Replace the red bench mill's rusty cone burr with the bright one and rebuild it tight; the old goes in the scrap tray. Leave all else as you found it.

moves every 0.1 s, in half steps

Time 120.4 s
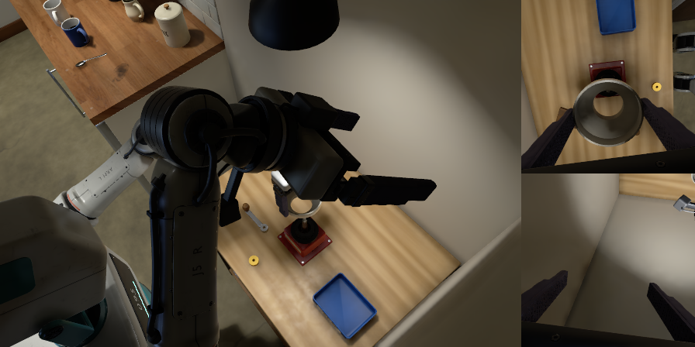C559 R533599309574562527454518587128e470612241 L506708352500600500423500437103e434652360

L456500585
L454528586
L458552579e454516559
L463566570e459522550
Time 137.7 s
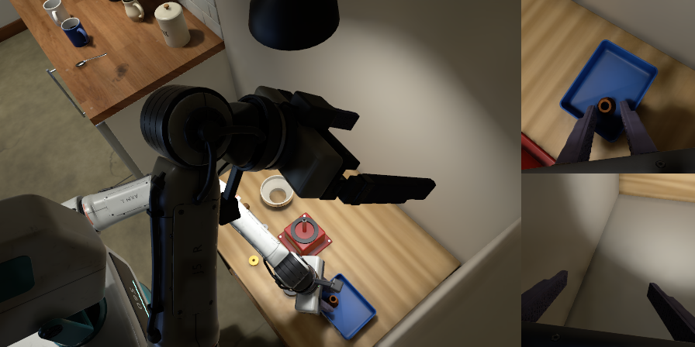C559 R533599309574562527454518587128e470612241 L524763300536593495482502402038e446672347

L500454500
L499442502
L500426515499494502500
L500416534499486504500e483448514
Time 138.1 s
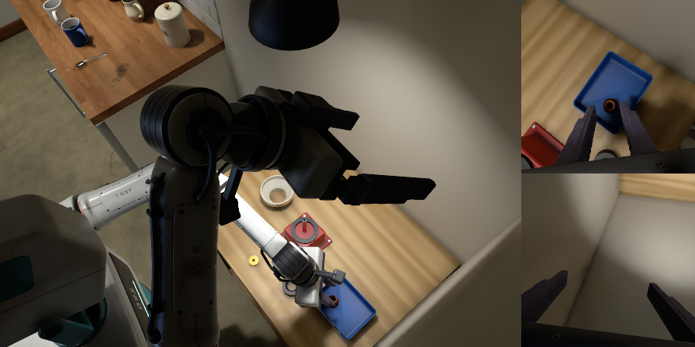C559 R533599309574562527454518587128e470612241 L524749302535593496485501401038e444665349

L500420561498484506500
L497432581499484504500
L499448596499484504500
L499462602499484504500
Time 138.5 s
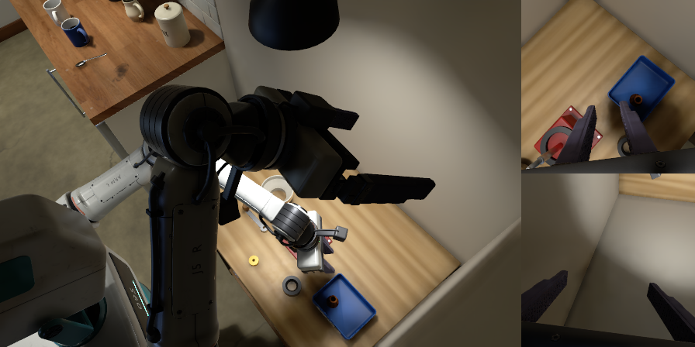C559 R532599309574562527454518587128e470612241 L523735320533594499498500400038e438657357

L500474607499482504500
L497484608499482504500
L498492611501484504500
L498498613501484503500
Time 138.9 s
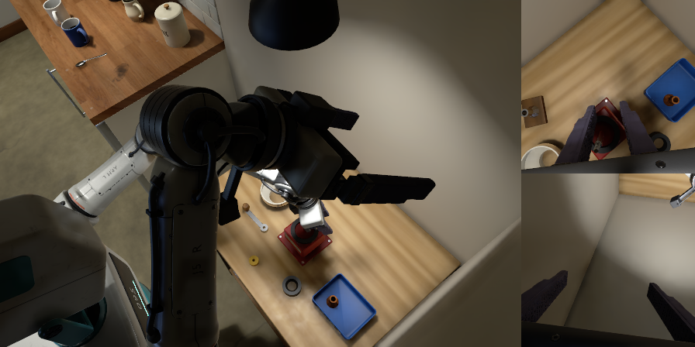C559 R532599309574562527454518587128e470612241 L523731345530595503511499401038e432657366

L498504613499482502500
L498510611499482502500
L499518609501484503500
L500526607501484503500
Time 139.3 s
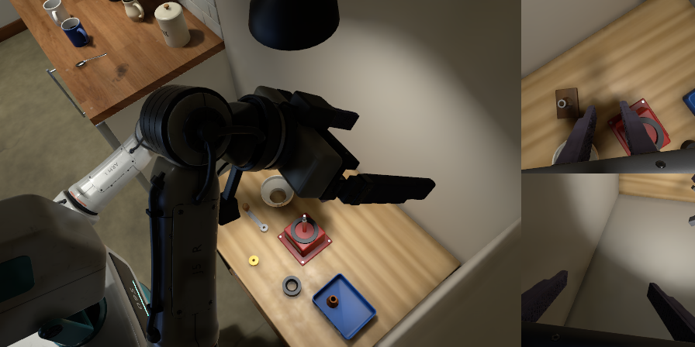C559 R533599309574562527454518587128e470612241 L523734369528596506523499403038e429662371

L498536604500482500500
L498544600502482501500
L499558590502484501500
L502570574502484501500
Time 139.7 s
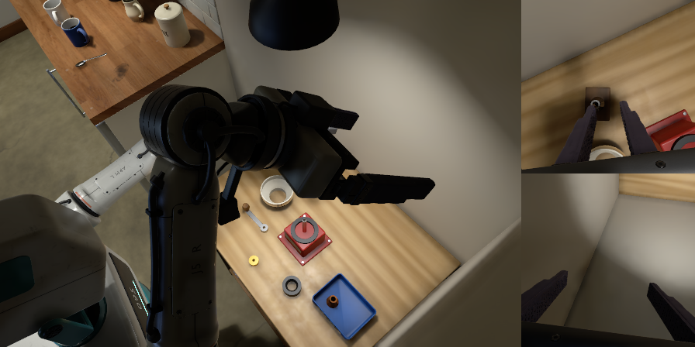C559 R532599309574562527454518587128e470612241 L522746390526596509536499407038e431671372

L501572549502484501500
L500564525502484501500
L501538509
hold
